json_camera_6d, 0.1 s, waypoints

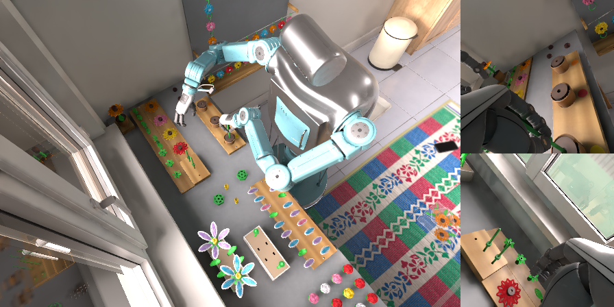R -187 -155 1273, 4 47 88, -66 68 -33, 52, tips 15 13 125, 24 80 125, 7 81 125. L -5 -112 1334, 3 46 89, 90 37 -22, 0, tips 16 -41 123, 23 -51 125, 6 -52 124. Base. Camera 1248, -3 -47 -88
{"right": {"position": [-0.187, -0.155, 1.273], "rotation": [0.754, 0.566, -0.334, -0.656, 0.680, -0.328], "gripper": 0.052, "thumb": [0.015, 0.013, 0.125], "index": [0.024, 0.080, 0.125], "middle": [0.007, 0.081, 0.125]}, "left": {"position": [-0.005, -0.112, 1.334], "rotation": [0.430, -0.808, 0.402, 0.902, 0.371, -0.219], "gripper": 0.000, "thumb": [0.016, -0.041, 0.123], "index": [0.023, -0.051, 0.125], "middle": [0.006, -0.052, 0.124]}, "base": [0.000, 0.000, 0.000]}

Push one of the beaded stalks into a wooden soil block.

{"right": {"position": [-0.188, -0.155, 1.272], "rotation": [0.756, 0.563, -0.333, -0.653, 0.681, -0.331], "gripper": 0.052, "thumb": [0.015, 0.013, 0.125], "index": [0.024, 0.080, 0.125], "middle": [0.007, 0.080, 0.125]}, "left": {"position": [-0.004, -0.101, 1.349], "rotation": [0.429, -0.809, 0.402, 0.903, 0.367, -0.225], "gripper": 0.000, "thumb": [0.016, -0.040, 0.123], "index": [0.023, -0.051, 0.125], "middle": [0.006, -0.054, 0.125]}, "base": [0.000, 0.000, 0.000]}
